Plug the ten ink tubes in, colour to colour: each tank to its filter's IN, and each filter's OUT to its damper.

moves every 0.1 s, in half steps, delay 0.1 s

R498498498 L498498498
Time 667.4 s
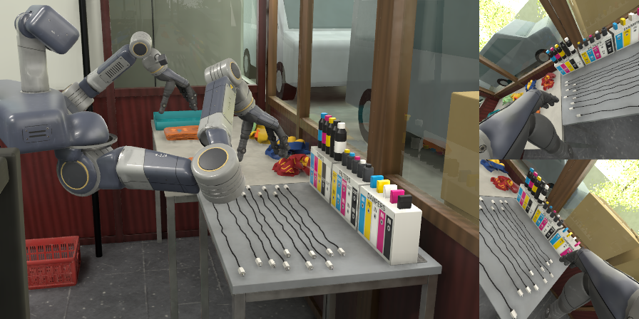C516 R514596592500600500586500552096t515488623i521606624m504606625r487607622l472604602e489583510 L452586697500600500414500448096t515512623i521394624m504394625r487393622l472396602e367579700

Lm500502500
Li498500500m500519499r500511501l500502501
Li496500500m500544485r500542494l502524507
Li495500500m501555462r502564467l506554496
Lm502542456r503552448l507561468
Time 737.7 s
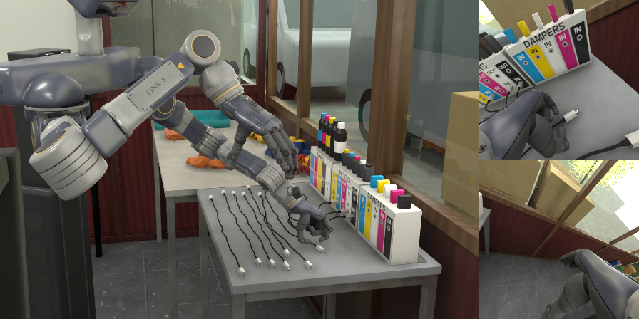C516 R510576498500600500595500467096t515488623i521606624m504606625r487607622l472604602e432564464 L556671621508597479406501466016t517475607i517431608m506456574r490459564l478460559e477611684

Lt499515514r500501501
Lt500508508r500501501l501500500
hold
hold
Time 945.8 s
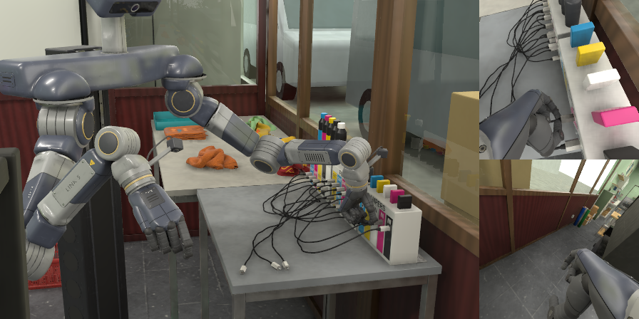C516 R471617494523596513551500414036t515512611i515582613m507544574r490540566l479539560e393624508 L593652607547583472536453419000t515459606i519445608m507454562r490456556l478458551e524612650

hold
hold
L513492510
L497494508i506525481m500501501
L493494507t505484487i504519486m500501503r500501502l500501501e496502512
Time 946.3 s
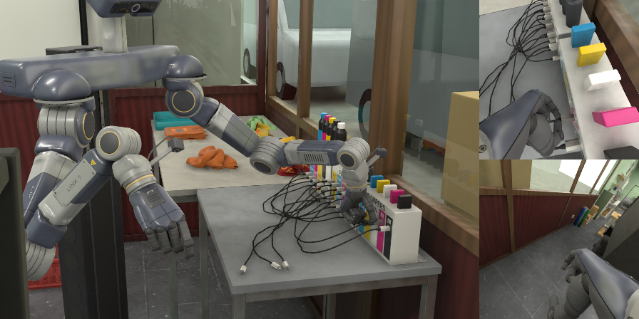C516 R472617494523597513551500414036t515512611i515582613m507544574r490540566l479539560e393623508 L593652607549583472535452420000t515459606i519445608m507454562r490456556l478458551e523613650

Lt504497497i501504496m500502507r500502506l500501503
Lt503507500i499493500m499499508r500502506l501503506
Lt503508500i499491500m499501509r500501504l501502507
Lt503508500i499490500r500500502
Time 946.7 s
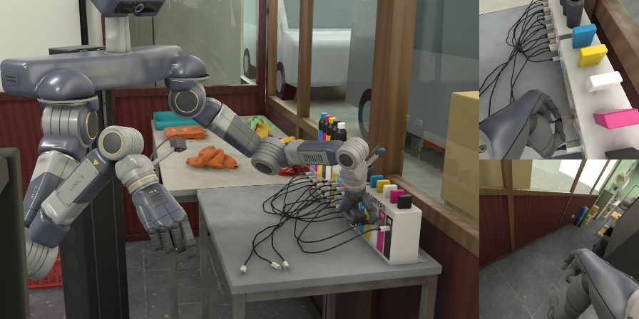C516 R473617494522597513552500414036t515512611i515582613m507544574r490540566l479539560e393624508 L592652608549582472535452420000t516464606i519443607m506456570r490459561l478461555e523613652

Lt502507500i499496500r500500502
Lt501503500m500500501r500500502
L498500500t499499500r500500502l500500501
Li500501500
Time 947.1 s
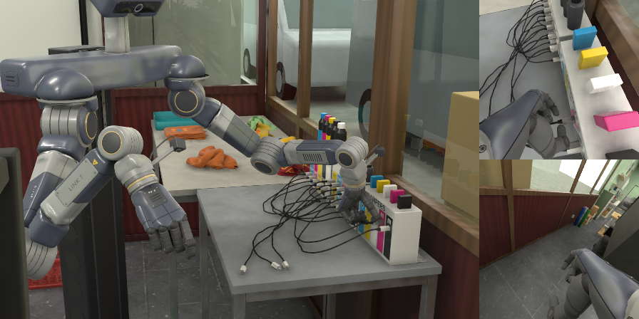C516 R473617494522597513552500414036t515512611i515582613m507544574r490540566l479539560e393624508 L592652608549582472535452420009t518471606i518436608m506457574r490459564l479461559e523613652

L494498501r500501501
L483488504t500499500r500501501
L469478506500502500500
L449476505504514499500
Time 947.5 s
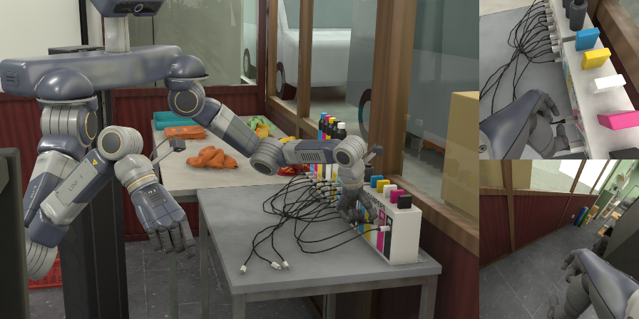C516 R473617494522597513551500414036t515512611i515582613m507544574r490540566l479539560e393624508 L590650609549582472535452419007t517469606i518437608m506457574r490459565l478461560e523614652

L431478503511528495500r500500501
L412484497517542494500e469526536
L394492492519552492500e465526540
L387504487521556493500e459528537
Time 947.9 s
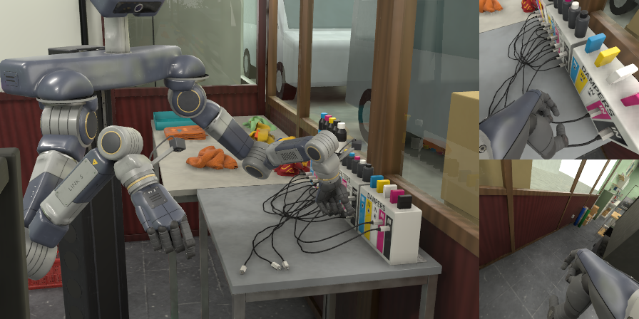C516 R473617494522597513552500414036t515512611i515582613m507544574r490540566l479539560e393624508 L573646608545583468512459410007t518469606i518437608m506457574r490460566l478461560e517619659

L385512483521554493500e460526531
L388520479519552492500e464522528
L390528480519552494500e468516526
L392536480521554495500e479506523
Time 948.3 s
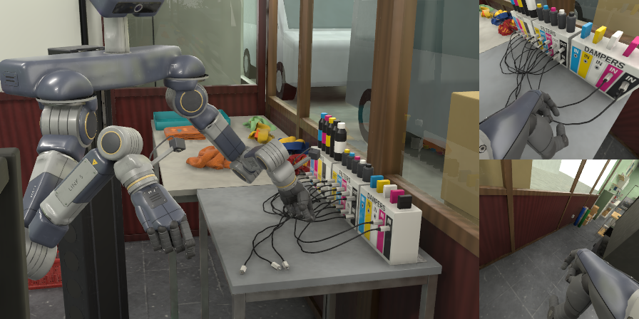C516 R473617494522597513552500414036t515512611i515582613m507544574r490540566l479539560e393624508 L548649604536586464471473408007t518469606i518437608m506457574r490459566l478461560e508625666

L398540479521556493500e493496521
L410546480521558493500e508486517
L424548482521556493500e521478511
L447542487519548494500e528474506
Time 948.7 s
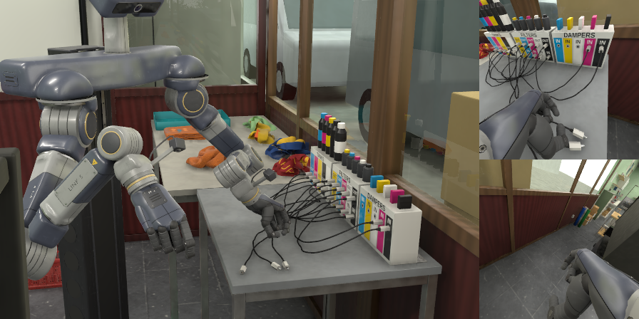C516 R472617494522597513552500414036t515512611i515582613m507544574r490540566l479539560e393624508 L527659599526590465434490426007t518469606i518437608m506457574r490459566l478461560e506624671

L469534494515540496500
L484526498510528497500
L492518499506518499500
L498510500
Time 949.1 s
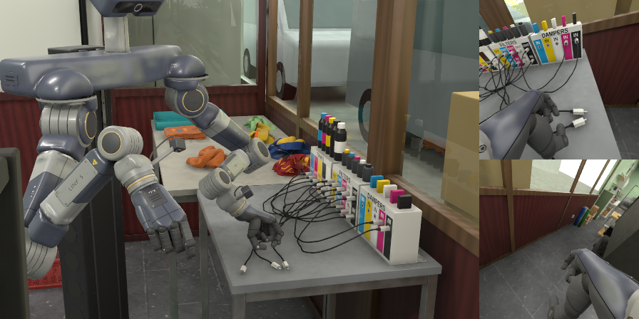C516 R473617494522597513551500414036t515512611i515582613m507544574r490540566l479539560e393624508 L521666598521592468417499445007t518469606i518437608m506457574r490459566l478461560e511619672

L500506502502502500500
hold
hold
hold
L506514483498498500500
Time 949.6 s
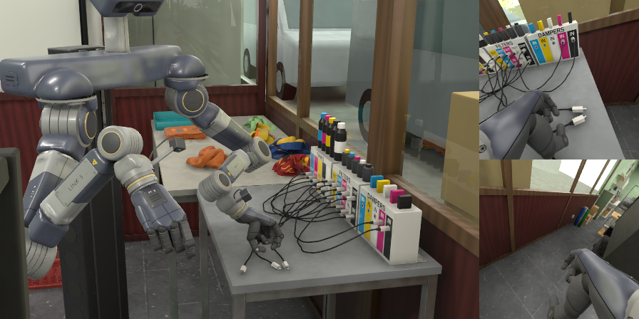C516 R473617494522597513551500414036t515512611i515582613m507544574r490540566l479539560e393624508 L521667598520593469415500447007t518469606i518437608m506457574r490459566l478461560e512619672

L512528469498494500500
L511532475
L505528491t500496500i501504500
L500522498i501505500
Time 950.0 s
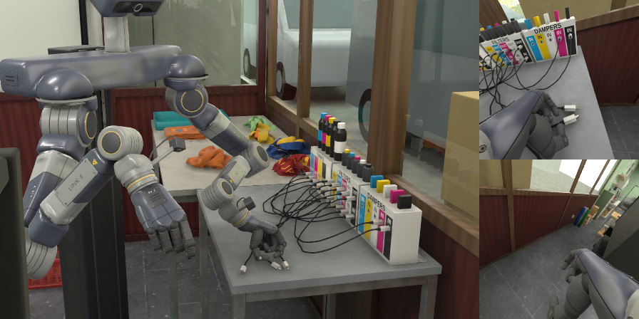C516 R473617494522597513551500414036t515512611i515582613m507544574r490540566l479539560e393624508 L523671594520593468417500445007t518469606i518437608m506457574r490459566l478461560e510622668

L498516502t500496500
L498510502i500505500
Li500505500
Lt500499500i500505500
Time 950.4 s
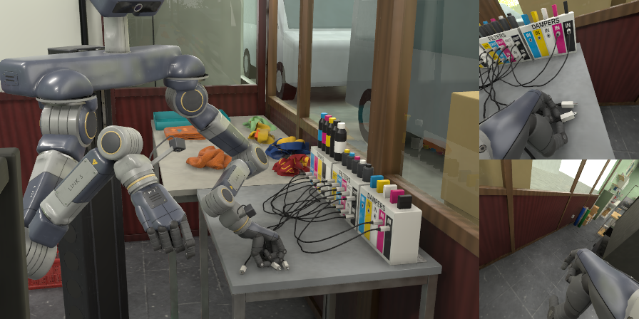C516 R472616494522597513551500414036t515512611i515582613m507544574r490540566l479539560e393624508 L523676593521593468417500445000t518465606i519442608m506457574r490459566l478461560e510623668

Lt500498498i501503498r500500499
Lt501488492i502511492m500500497r500500497l501499498
Lt503479486i505518486
Lt502481489i502517489m500500497r500500497l501499497
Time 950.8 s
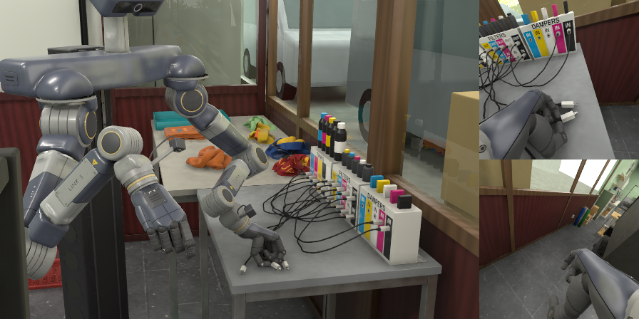C516 R473617494522597513551500414036t515512611i515582613m507544574r490540566l479539560e393624508 L523676593521593468417500445000t518464606i519445607m506457574r490459566l478461560e509623668

Lt502487493i499512493m500500497r500500497
Lt502491496i501509496m500500497l501500498
L500496502i502510495m500500497r500500497l500500498
L504482502t502490495m500500497l500500498
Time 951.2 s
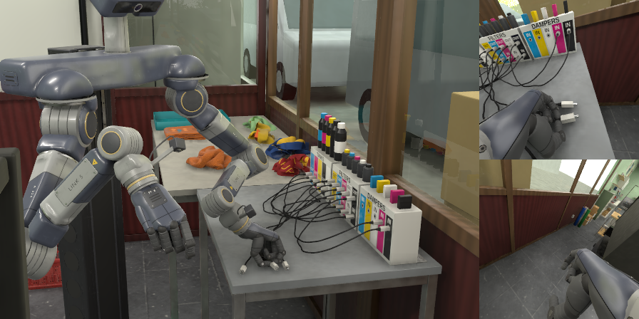C516 R473617494522597513551500414036t515512611i515582613m507544574r490540566l479539560e393624508 L523676593521593468417500445000t516462604i520447606m506457570r490459562l479460556e509623668

L509462505498496500500e510492503
L521438511494482503500i502511494m500500497r500499497l500499498e503496504
L534420515487468504500e492506503
L553414525481454506500t503489494m500500497l500499498e486512500
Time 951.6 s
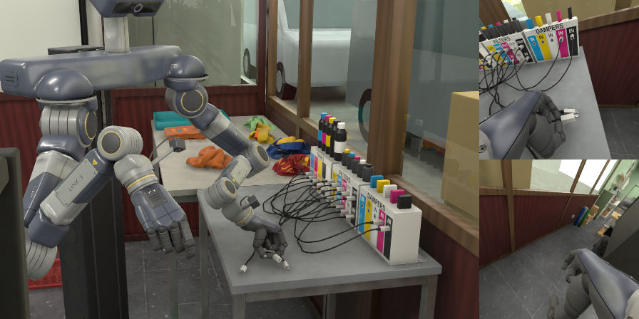C516 R473617494522597513551500414036t515512611i515582613m507544574r490540566l479539560e393624508 L526668594522592468420498440000t516462605i519447607m506457566r490459559l479460554e510622669

L570416533479444507500t503486493i502513492m500499498r500499498l500499498e488512496
L587430542477440509500t504483490i503515489e493508493
L599450547477440509500t504481488i503517487m500499499e499504492
L604470550477438509500t504479486i504519486r499499499e507500491
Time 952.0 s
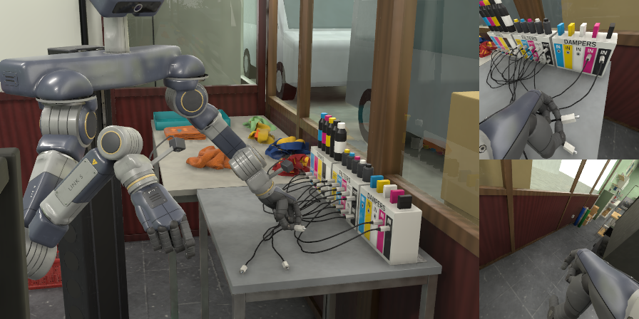C516 R473616494522597513552500414036t515512611i515582613m507544574r490540566l479539560e393624508 L538652599529589464445485418000t516462605i520447607m506456563r490458557l478459552e508624668

L607484548477438509500t505477484i505521484e514494488
L607500546477438507500t505476483i505522483e518490484
L599512543477440507500e521490480
L582516533479448505500t506476483e521490480
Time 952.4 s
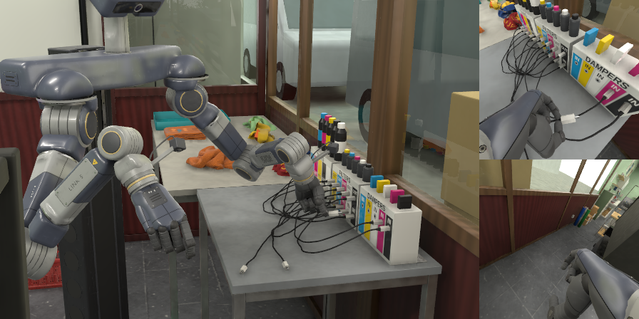C516 R473617494522597513551500414036t515512611i515582613m507544574r490540566l479539560e393624508 L562647609538585465489466407000t516462605i519448607m506455563r490457556l478458551e511623666

L562516522483458504500
L542514516490474503500
L529512510494488501500
L515506506t507477484i505521484
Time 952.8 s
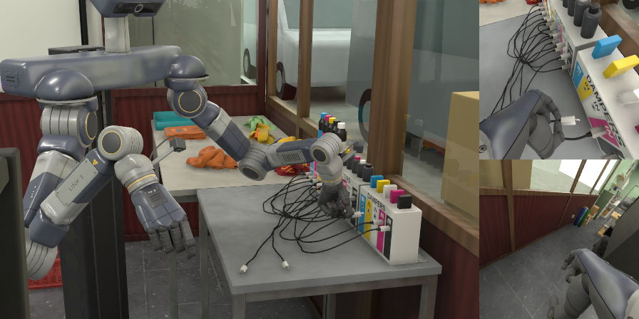C516 R473617494522597513551500414036t515512611i515582613m507544574r490540566l479539560e393624508 L580651616547583468525453415000t514461605i519448607m506455563r490457556l478458551e514621662

L506502503t506480488i504517488m500499499r500499499l500499499
Lt505484491i503514491m500499498r500499498l500499498
Lt505488493i503511493m500499499r500499499l500500499
Lt505487493
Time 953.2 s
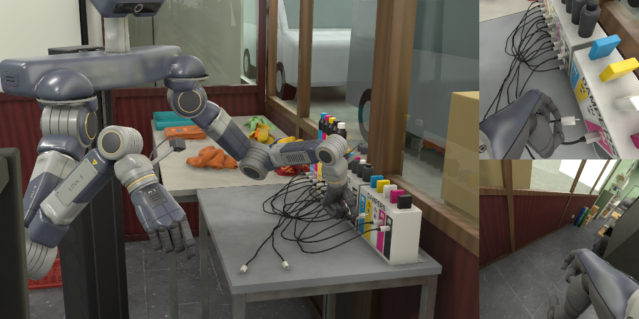C516 R473617494522597513551500414036t515512611i515582613m507544574r490540566l479539560e393624508 L582652617547582468526452416000t514462606i519448607m506455562r490457555l478458551e515621661

Lm500500501r500500501
hold
hold
L506500503496488512500
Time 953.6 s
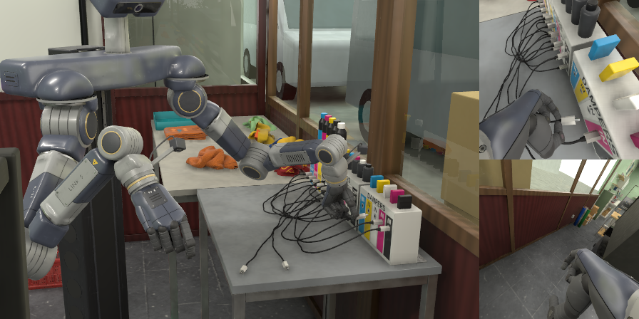C516 R473617494522597513551500414036t515512611i515582613m507544574r490540566l479539560e393624508 L582652617547582468526452416000t514462606i519448608m506454562r490457555l478458550e515621661

L513502506493478523500
L518502504490476527500
L516502504491478525500l501500501
L511500506496486516500
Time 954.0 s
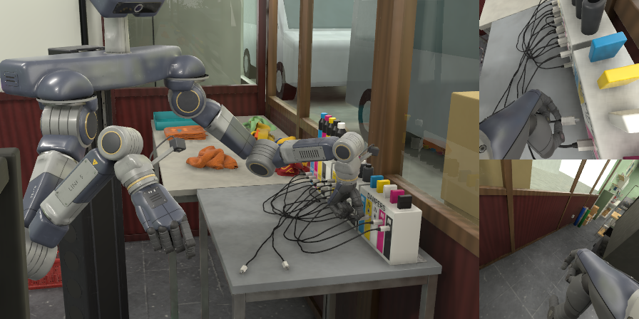C516 R473617494522597513551500414036t515512611i515582613m507544574r490540566l479539560e393624508 L585653617538587470546454424000t514462606i519448608m506454562r490457555l478458550e520617657

L507498505499494506500
L506498503
L508498501
L508498501
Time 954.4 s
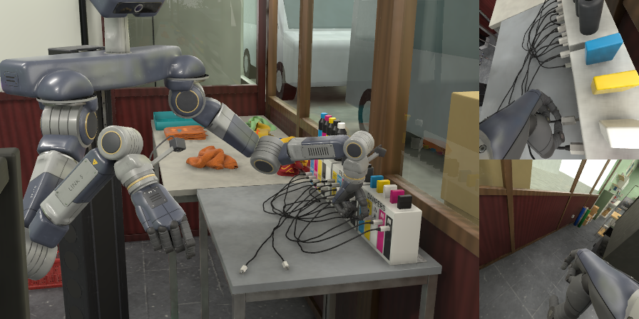C516 R473617494522597513551500414036t515512611i515582613m507544574r490540566l479539560e393624508 L587653618535589471552456427000t514462606i519448608m506454562r490457556l478458551e523614655

L506498503
L506498503501500496500t505485492i503513492
L508498503501498494500t505483490i503515490
L509498505t506481488i504517488
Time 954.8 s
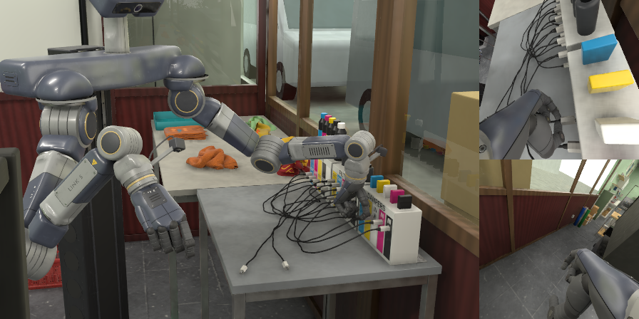C516 R472617494522597513551500414036t515512611i515582613m507544574r490540566l479539560e393624508 L588653618536589471551455426000t514462606i519448608m506454562r490457556l478458551e523613654

L509496505501498496500t507479486i505519485
L511494506501496494500t507477484i505521483
L511496506501496494500t508475482i506523481
hold
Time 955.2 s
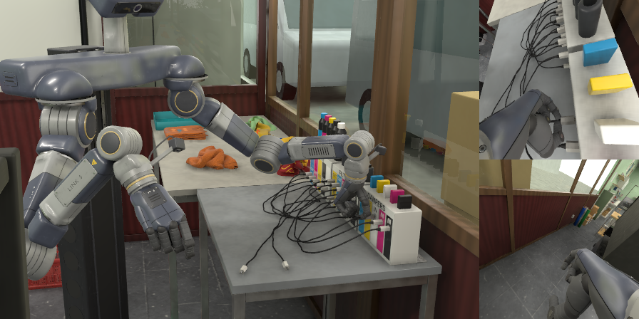C516 R472617494522597513551500414036t515512611i515582613m507544574r490540566l479539560e393624508 L589652618539588472551454427000t514461606i519448607m506454562r490457556l478458551e523613654

L509496505
hold
hold
L509496507501500496500
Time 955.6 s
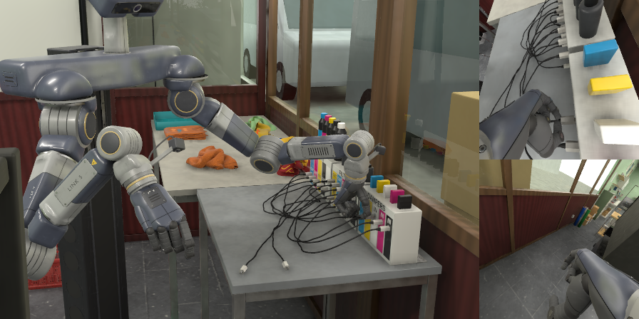C516 R472617494522597513551500414036t515512611i515582613m507544574r490540566l479539560e393624508 L589652618539588473551454427000t514461606i519447607m506454562r490457556l478458551e523613654

L511496509
L515496510501498492500
L519496509501496490500
L523494507501494490500e504492502
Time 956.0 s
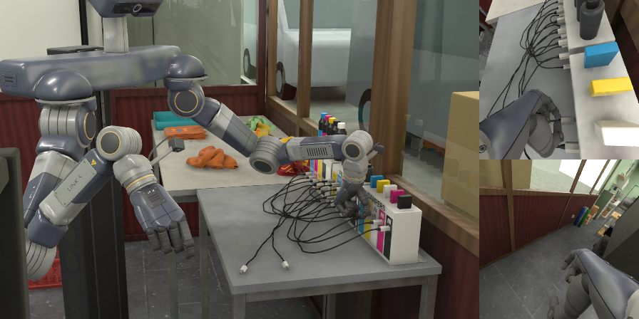C516 R472617494522597513551500414036t515512611i515582613m507544574r490540566l479539560e393624508 L589652618541587473551454427000t514461606i519447608m506454562r490457556l478458551e522614655

L525494507501494490500e508488503
L529494510
L533492512
L529492510
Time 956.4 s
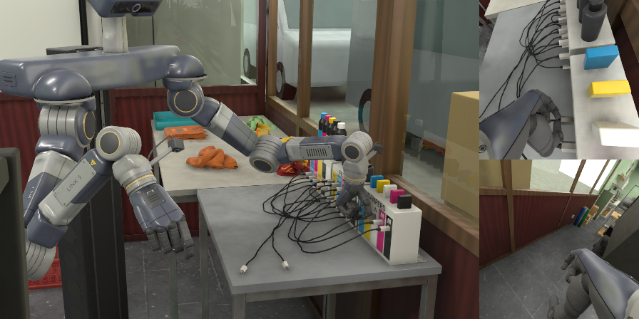C516 R472617494523597513551500414036t515512611i515582613m507544574r490540566l479539560e393624508 L591652618546586476551452429000t513460606i519447608m506454562r490457556l478458551e523613655

L531492510
L533492512
hold
L531492512
hold
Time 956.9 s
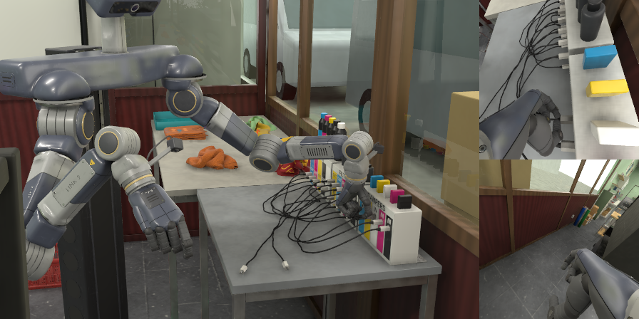C516 R472617494523596513551500414036t515512611i515582613m507544574r490540566l479539560e393624508 L591652618545586475551452429000t513458606i519445607m506454562r490457556l478458551e523613654

L527492512
L511494509
L495496507t508479482i506525482m500501501
L493496507t507485489i504519488m500501503r500501502l500501501
L493496505t505498496i501504496m500500505r500503506l501502505
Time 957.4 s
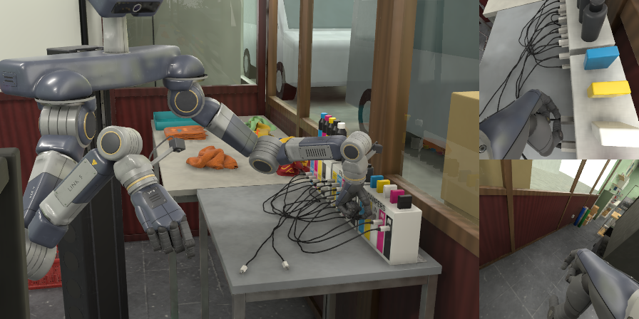C516 R473617494522597513552500414036t515512611i515582613m507544574r490540566l479539560e393623508 L591652618547585475551451429000t513459606i519446608m506455562r490457556l478458551e522614655

Lt504508501i499492500m500501509r500502509l501501506
Lt505509501i499490500m500501506r500502507l501502507
Lt505508502i499490501r500500504
Lt504506501i499496501m500500502r500500502
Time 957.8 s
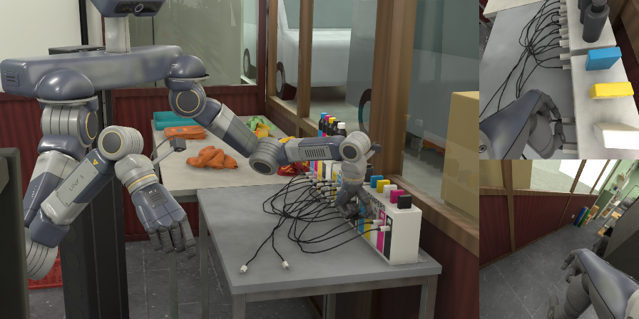C516 R473617494522597513551500414036t515512611i515582613m507544574r490540566l479539560e393624508 L590652619547585475551451429000t515464606i519443607m506456569r490459563l479460556e522615656

Lt504505500m500500504l500500501
Li500501500
Lt500499500m500500502
L496496501t498497500
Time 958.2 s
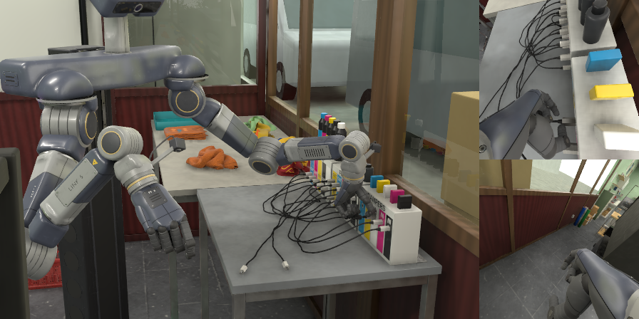C516 R473617494522597513551500414036t515512611i515582613m507544574r490540566l479539560e393624508 L590652619547585475551451429010t520472606i518436608m506457574r490459566l479461559e521615656

L484486502
L469478504500502498500
L457476503502516496500
L448478497507530495500
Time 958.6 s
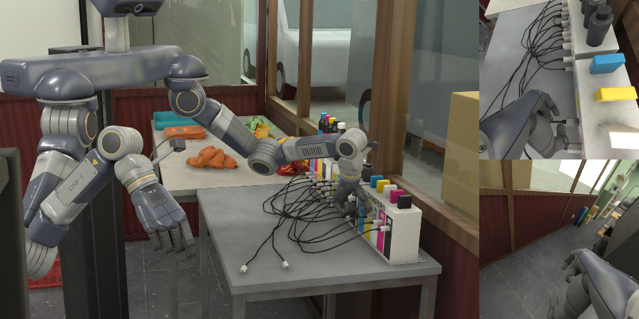C516 R473617494522597513551500414036t515512611i515582613m507544574r490540566l479539560e393624508 L587649619547584475550451428007t518469606i518437608m506457574r490459566l479461559e520616657

L440484494513544492500e474520533
L435490490515554490500e469520538
L427498485515558490500e463522536
L424504480516558488500e459522533
